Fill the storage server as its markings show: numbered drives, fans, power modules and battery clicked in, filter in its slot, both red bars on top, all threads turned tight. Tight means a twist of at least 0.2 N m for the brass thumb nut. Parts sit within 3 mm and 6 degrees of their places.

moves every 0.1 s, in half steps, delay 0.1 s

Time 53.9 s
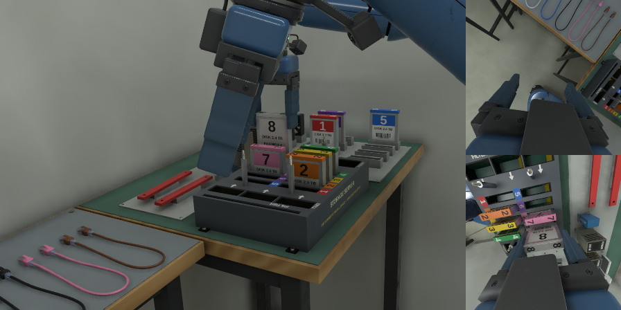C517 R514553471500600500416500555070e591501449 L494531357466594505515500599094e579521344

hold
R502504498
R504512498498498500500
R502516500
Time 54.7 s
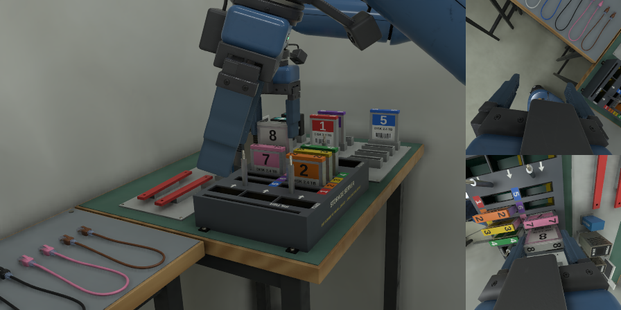C517 R515559471500600499416500554070e592501449 L494531357466594505515500599094e579521344

R502536498
R502540500
R502538500500500498500
R502530500
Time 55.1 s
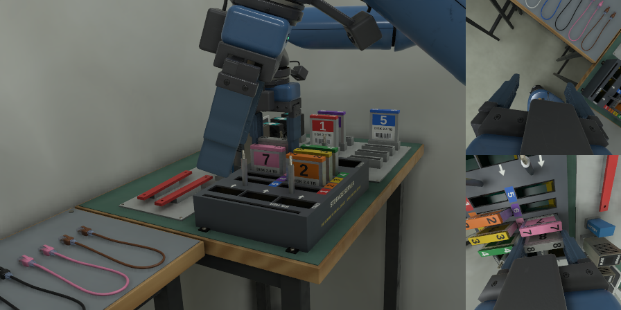C517 R515568471500600500416500554070e591501449 L494531357466594505515500599094e579521344

R502522498
R502524498
hold
hold
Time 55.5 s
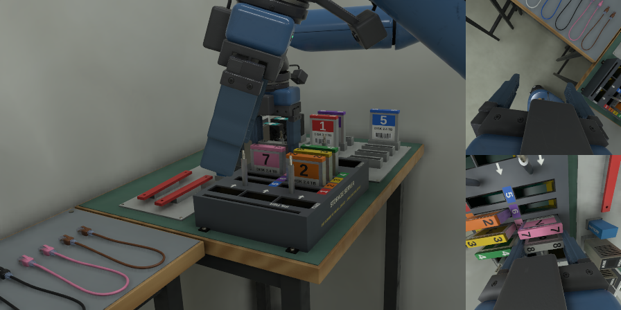C517 R515568471500600500416500554070e590500449 L495531356466594505515500599094e579521344

R502518500
R502512500
R502506498
R502502498500500498510
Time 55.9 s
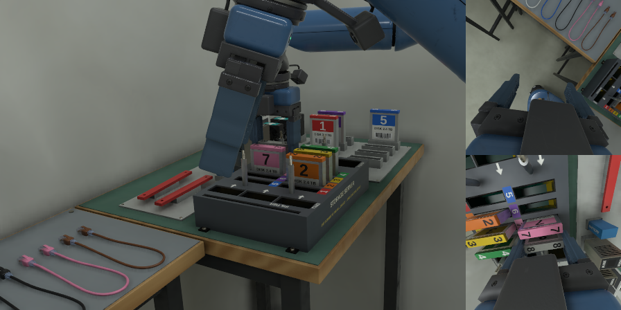C517 R515568471500600500416500554070e591501449 L495531357466594505515500599094e579522344

R502502498500500498506
hold
hold
hold
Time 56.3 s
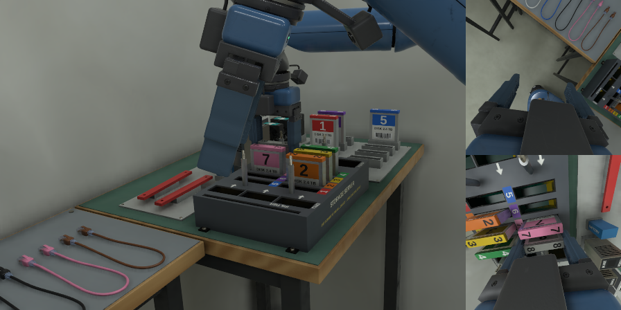C517 R515568471500600500416500554076e591501449 L495531357466594505515500599094e579522344

R500498500500500500500
R500496500
R502486502
R502472502
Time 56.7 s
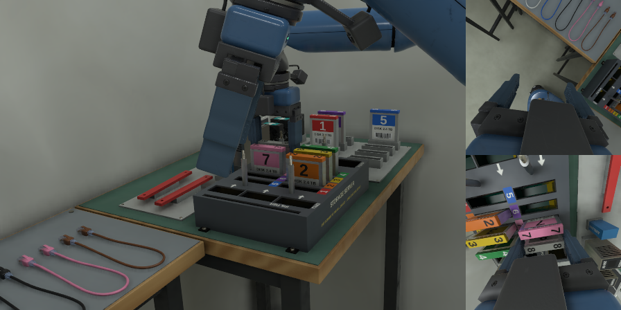C517 R515567471500600500416500554076e591501449 L494531357466594505515500599094e579521344

R504466506
R508466514500500500508
R522476538
R536488562
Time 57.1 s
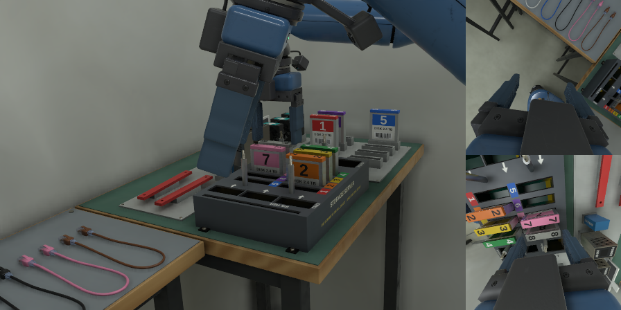C517 R517560475500600500416500554083e593502451 L494531357466594505515500599094e579521344

R548496580
R554498590
R556498594
R556498592
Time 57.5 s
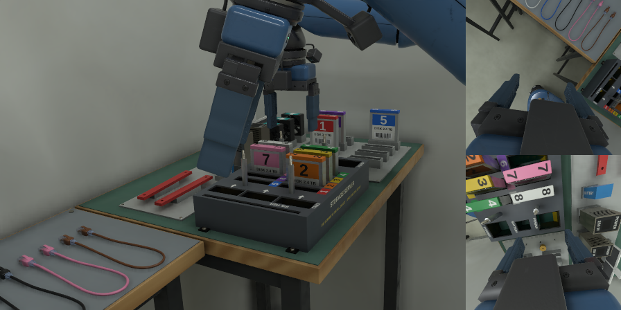C517 R528559495500600499416500554084e599504458 L494531357466594505515500599094e579521344

R554498590
R554498592
R554500594
R552500590
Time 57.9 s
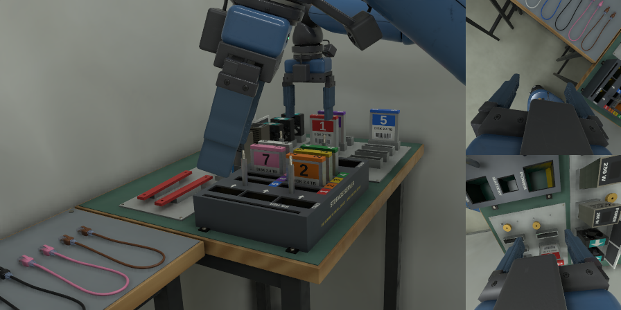C517 R540559515500600499416500554084e604503466 L494531357466594505515500599094e579521344

R548500582
R542500570
R526504544
R512504522
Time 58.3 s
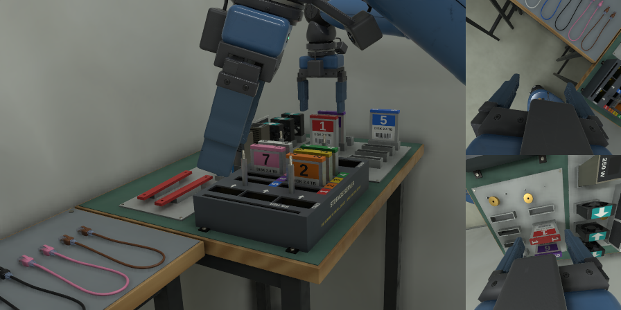C517 R549560530500600499416500554084e606501474 L495531357466594505515500599094e579521344

R504504506
R502502500
hold
hold
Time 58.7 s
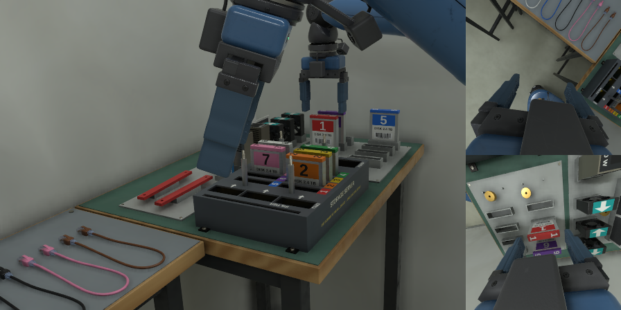C517 R549560531500600500416500554084e606501474 L494531357466594505515500599094e579521344

hold
hold
R498500500
hold
hold
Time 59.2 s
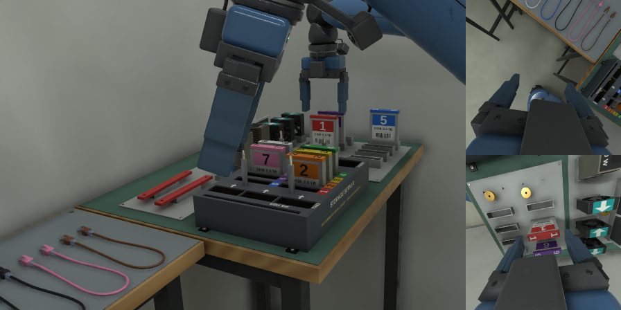C517 R549561531500600500416500554084e606500474 L494531357466594505515500599094e579521344

hold
R500510500
R502520498
R502528498
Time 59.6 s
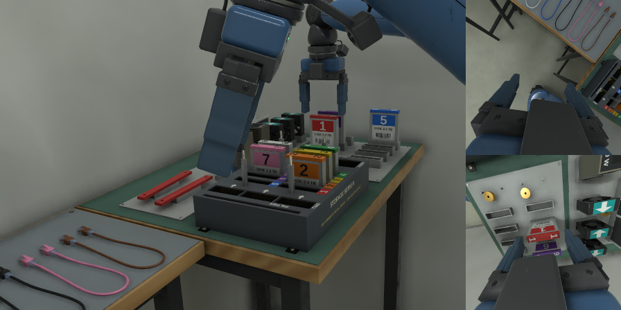C517 R549563531500600500416500554084e606501474 L494531357466594505515500599094e579521344

R502532500
R500528500
R500522500
hold
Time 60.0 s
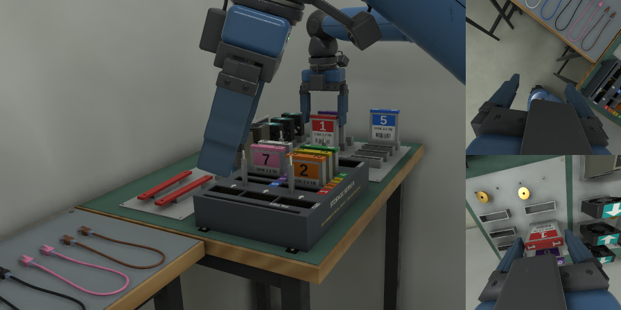C517 R549569531500600500416500554084e605500475 L494531357466594505515500599094e579521344

R500502500
hold
R500500500500500500460
R500498500500500500460
R500498500500500500460
R500500500500500500460
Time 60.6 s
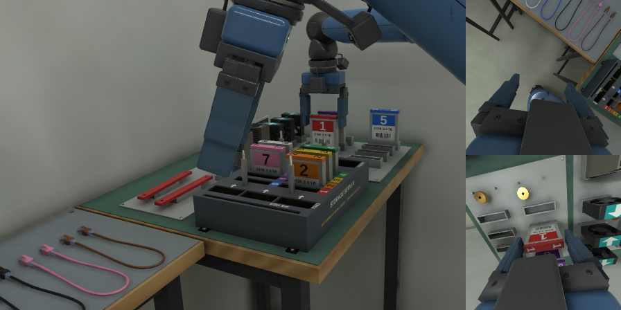C517 R549569531500600500416500554072e605500475 L494531357466594505515500599094e579521344

R502500500500500500490
R502500500500500500490
R500494500500500500490
R500480500
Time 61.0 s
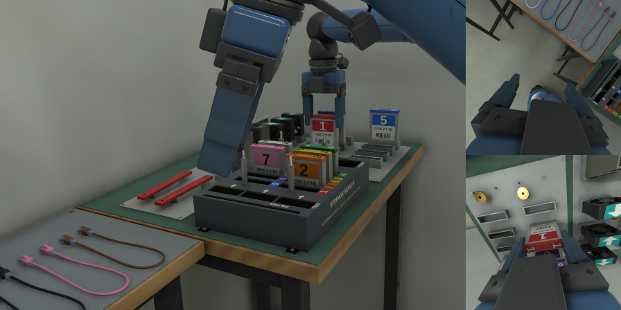C517 R549569531500600500416500554070e605500475 L494531357466594505515500599094e579521344

R500458498
R498436494
R496420484
R490410468
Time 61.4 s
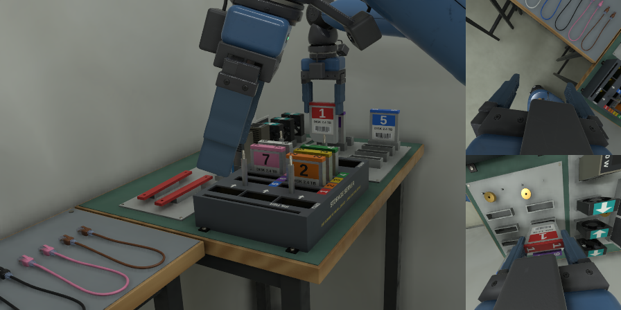C517 R549556529500600500416500554070e606501473 L494531357466594505515500599094e579521344

R484414448
R478426430
R480446418504500504500
R484464414508500512500
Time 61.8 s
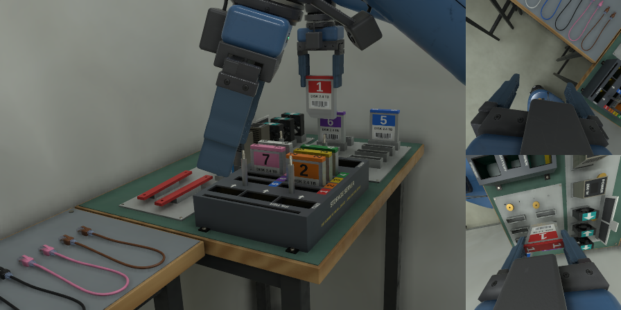C517 R545541515498600502416498554070e606505466 L494531357466594505515500599094e579521344

R486478408510500516500
R486484402508500516500
R482488400506500514500
R476490398502500512500
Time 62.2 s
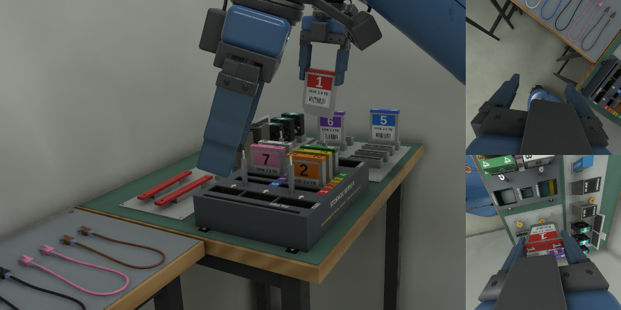C517 R542537494487599508417484553070e612512453 L495531357466594505515500599094e579521344

R474492396498500510500
R472492398498500508500
R472492398496498506500
R472490398496498506500
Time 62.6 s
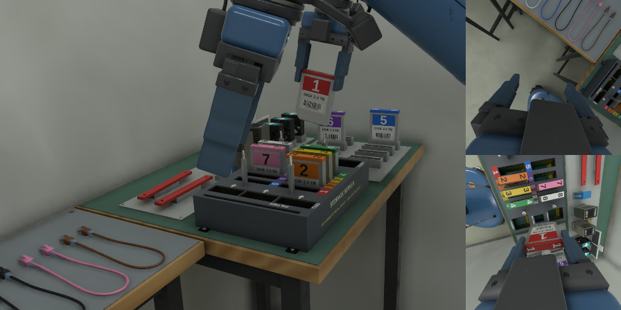C517 R536535472481598507418480553070e614515444 L494531357466594505515500599094e579521344

R472490398494500504500
R470492396494500504500
R468504404494498498500
R464524416494498486500
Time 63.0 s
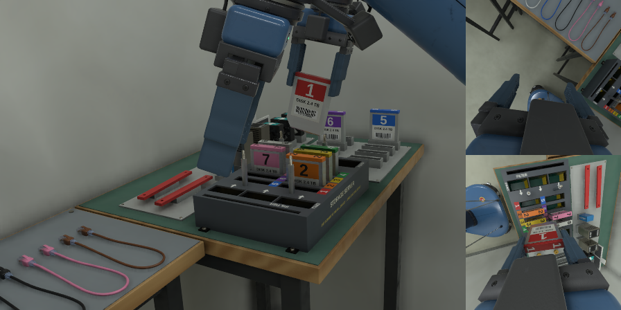C517 R529535449479598503418481554070e611515438 L495531357466594505515500599094e579521344

R464536438494500478500
R470540466496500474500
R480544486496500476500
R490550496498500486500
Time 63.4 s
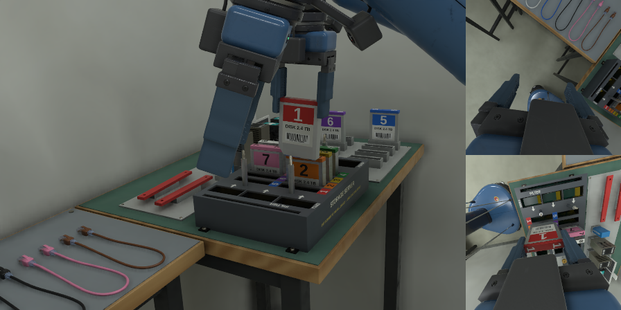C517 R522544440498600500416498554070e600509435 L494531357466594505515500599094e579521344

R498548498500500494500
R502538500
R502522500
R500508500
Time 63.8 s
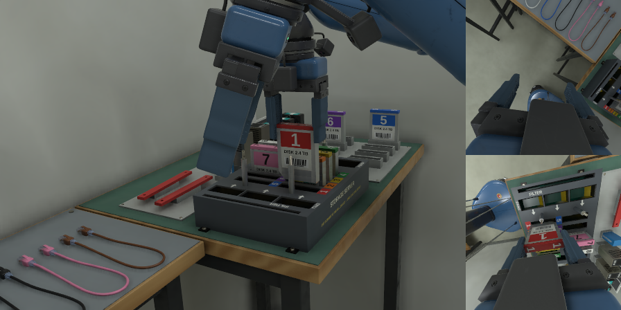C517 R522553440501600500416500554070e600509435 L495531357466594505515500599094e579521344

hold
R500498500
hold
R502502500
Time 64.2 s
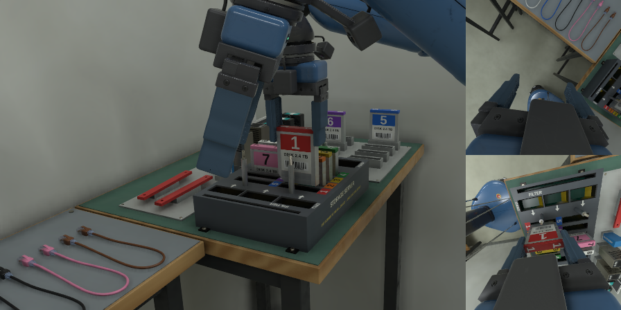C517 R522553440501600500416500554070e600509435 L494531357466594505515500599094e579521344

R502508500498500502500
R502512500
R500512500
R498516500
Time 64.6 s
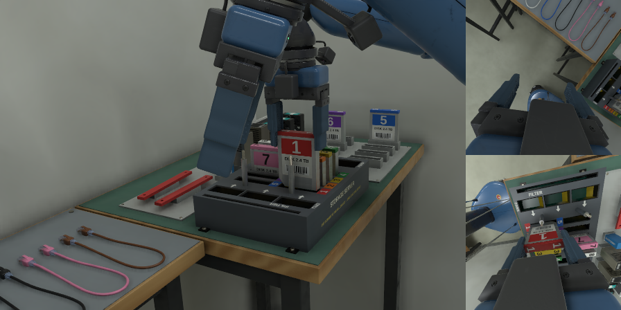C517 R522556440500600499416500554070e601510436 L494531357466594505515500599094e579521344

R500522500
R500528500
R500534500
R500538500
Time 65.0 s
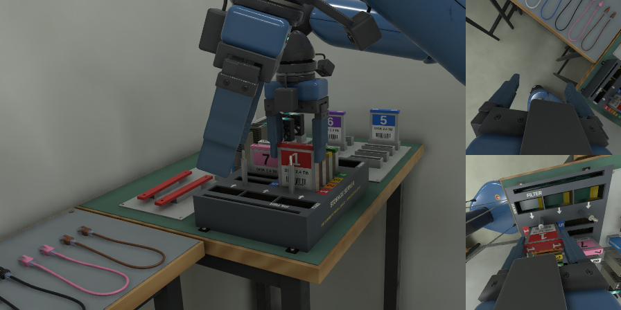C517 R522563440500600499416500554070e602510435 L494531357466594505515500599094e579521344

R502538500
R502534500
R500526500
R500524500
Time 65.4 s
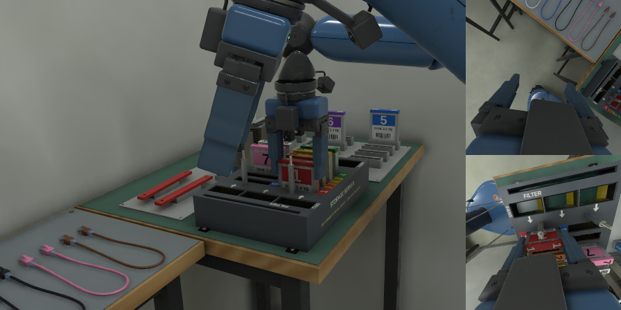C517 R522568440500600499416500554070e601509436 L495531357466594505515500599094e579521344

R502526500
hold
hold
hold
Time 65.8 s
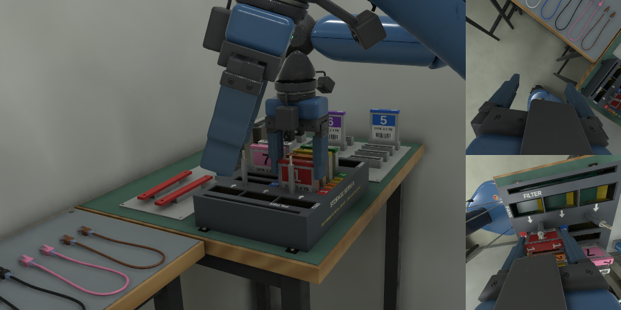C517 R522568440500600499416500554070e601510436 L495531357466594505515500599094e580521344

R502520500
R502512500
R500506500
R500502500500500500510
R500502500500500500506
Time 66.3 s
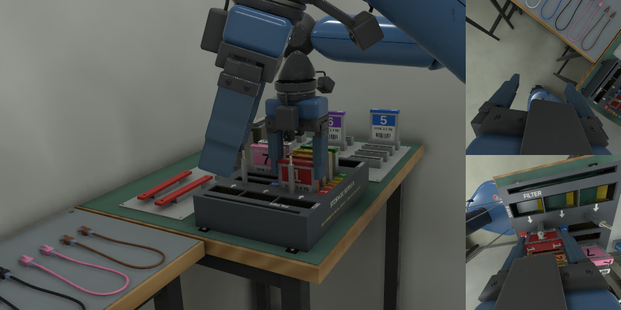C517 R522568440500600499416500554070e602510435 L494531357466594505515500599094e579522344

hold
hold
hold
R502498500
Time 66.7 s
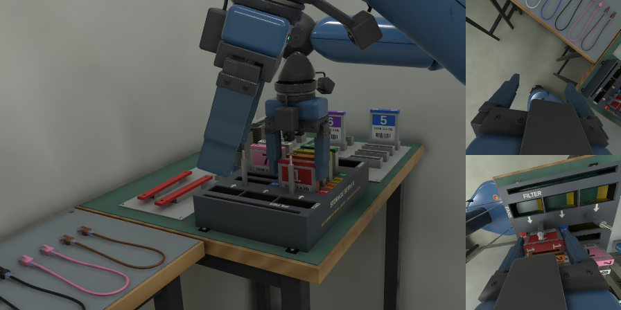C517 R522568440500600499416500554076e602510435 L494531357466594505515500599094e579521344

R502496500
R502484500
R502468500500502500500
R504442506500508500500
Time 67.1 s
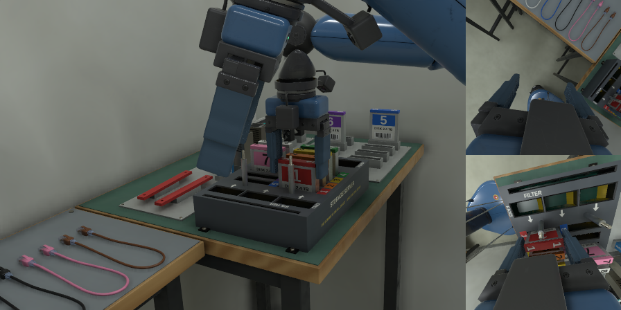C517 R522566440500600499416500554076e602510435 L494531357466594505515500599094e579521344

R512424518500518500500
R532442544500540500500
R550472568500564498508
R560494584500578498500
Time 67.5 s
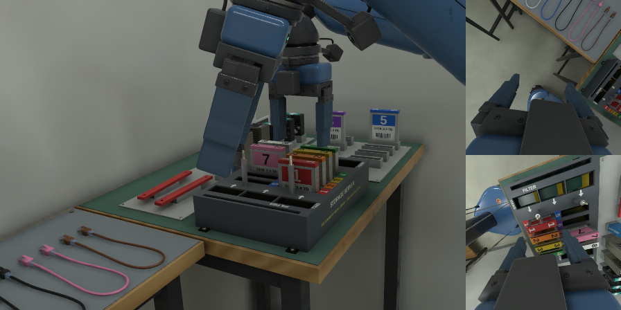C517 R527553447499600500430500572076e606512439 L494531357466594505515500599094e579521344

R562504588500582500500
R560508586500580500500
R560508584500580498500
R558506584500580498500
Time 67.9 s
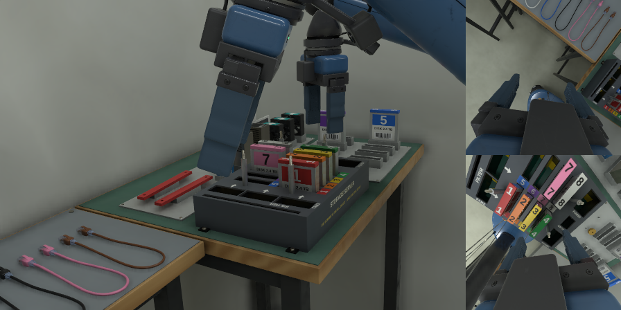C517 R540554466499600499485501599076e615516444 L495531357466594505515500599094e579521344

R560506584500582498500
R560508584500582500500
R560508586502580500500
R560506586502580498500
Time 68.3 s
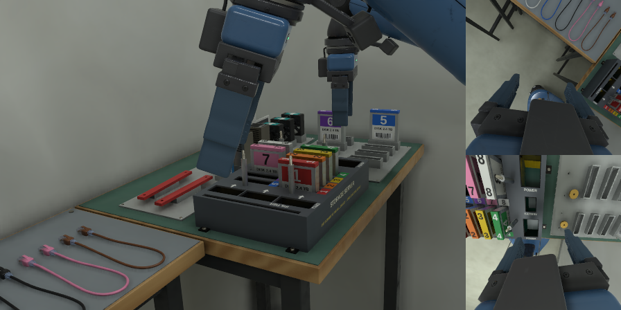C517 R553555485499600499546501589084e622517448 L494531357466594505515500599094e579521344

R560506586500580498500
R560508584500580500500
R558508584500580500500
R558508584500582498500
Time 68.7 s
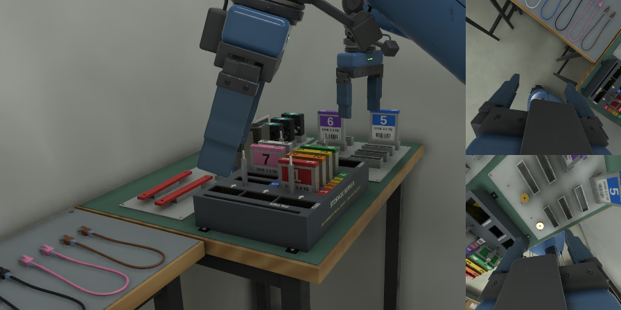C517 R566557504499600499589501546084e625517453 L494531357466594505515500599094e579521344

R560506586502580498500
R560506586502580498500
R558506584500580500500
R554506578500574500500
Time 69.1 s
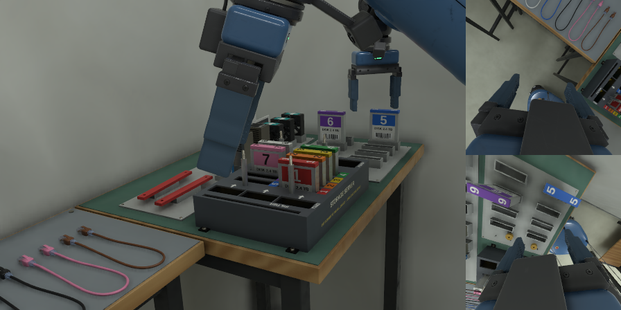C517 R579558523500600499599500485084e627515461 L494531357466594505515500599094e579521344

R548506566502562498500
R530508542502542498500
R514508522502522500500
R506504508
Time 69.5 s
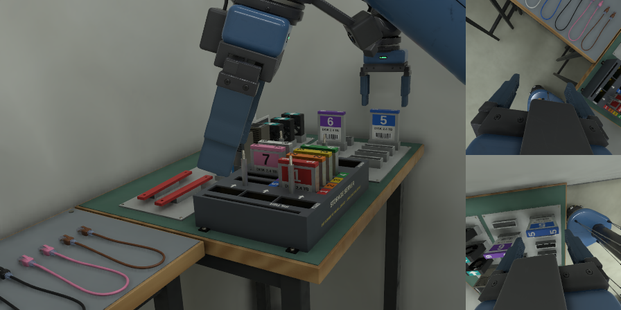C517 R588560535500600499585500447084e628513467 L495531357466594505515500599094e579521344

hold
R500500498500500500500
hold
R500502500
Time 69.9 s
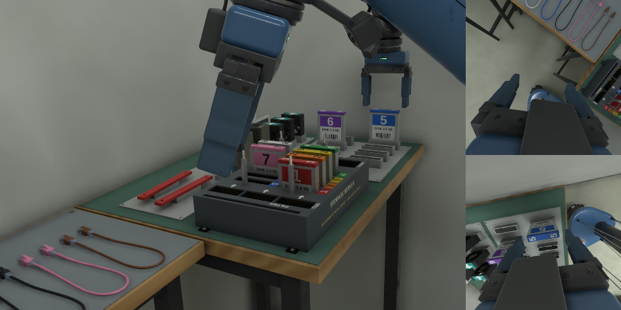C517 R589561535500600500584500446084e628513467 L494531357466594505515500599094e579521344

R498510500
R498518500
R498528498
R498532498
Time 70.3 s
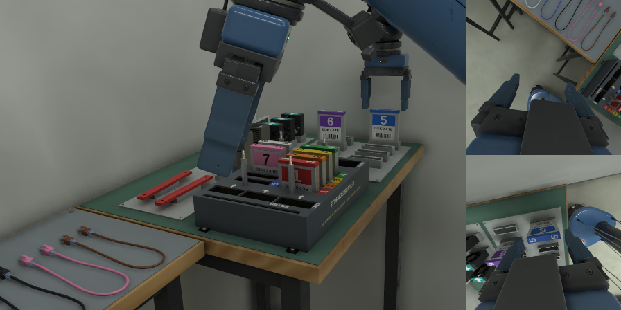C517 R588564536500600500584500446084e628513467 L494531357466594505515500599094e579521344

R500528500
R500522500
hold
R500502500
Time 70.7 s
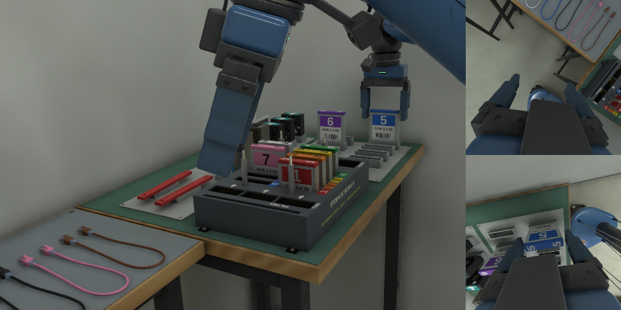C517 R588570535500600500584500446084e628513466 L494531357466594505515500599094e579521344

hold
R500500500500500500460
R500500500500500500460
R500498500500500500460
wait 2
